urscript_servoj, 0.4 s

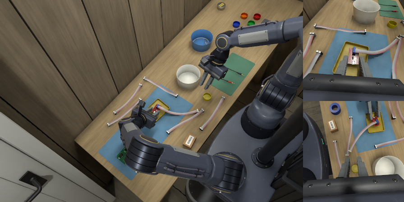R joints -92 13 -83 124 24 52 93, 332 -85 164, 7 44 -89, 99 -15 0, 18. L joints 20 41 12 103 35 44 58, 479 105 37, 8 -77 -63, -99 -10 0, 29. Torso joints 464. Base. Camera 57 481 1108, 38 -33 -86, -77 -63 -9
servoj([-1.5982, 0.2284, -1.4512, 2.1626, 0.4155, 0.9046, 1.6192]) # right
rq_move(214) # right
servoj([0.3529, 0.7136, 0.2165, 1.7892, 0.6031, 0.7647, 1.0057]) # left
rq_move(188) # left
set_torso([0.464])
set_base([0.000, 0.000, 0.0000])

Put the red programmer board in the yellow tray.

servoj([0.3648, 0.7538, 0.2163, 1.7799, 0.6071, 0.7418, 0.9754]) # left
rq_move(255) # left
